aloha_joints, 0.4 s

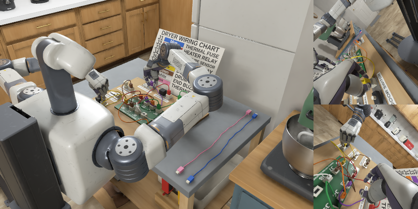R joints 101 12 -93 73 115 -58 -25, 571 97 123, 0 0 -100, 14 99 0, 11, tips 15 29 124, 15 65 125, 7 44 74, -10 40 66, -21 39 60. L joints 84 83 -83 115 125 -66 -76, 423 290 56, 19 -9 -98, 11 99 -7, 3, tips 15 -35 124, 16 -60 125, 7 -45 63, -10 -42 57, -22 -42 51. Torso joints 603. Base. Camera -304 -610 789, 65 50 -57, 60 -80 -2
[1.458, 1.452, -1.451, 2.005, 2.176, -1.144, -1.329, 0.03, 0.015, -0.035, 0.124, 0.016, -0.060, 0.125, 0.007, -0.045, 0.063, -0.010, -0.042, 0.057, -0.022, -0.042, 0.051, 1.756, 0.215, -1.630, 1.281, 2.011, -1.012, -0.439, 0.11, 0.015, 0.029, 0.124, 0.015, 0.065, 0.125, 0.007, 0.044, 0.074, -0.010, 0.040, 0.066, -0.021, 0.039, 0.060, 0.603, 0.000, 0.000, 0.000]

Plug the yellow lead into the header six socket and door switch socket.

[1.446, 1.451, -1.458, 1.998, 2.181, -1.135, -1.343, 0.00, 0.017, -0.053, 0.118, 0.019, -0.042, 0.118, 0.007, -0.045, 0.063, -0.011, -0.043, 0.056, -0.022, -0.042, 0.051, 1.755, 0.213, -1.629, 1.276, 2.012, -1.014, -0.441, 0.11, 0.015, 0.028, 0.124, 0.015, 0.065, 0.125, 0.007, 0.044, 0.074, -0.010, 0.040, 0.066, -0.021, 0.039, 0.060, 0.602, 0.000, 0.000, 0.000]
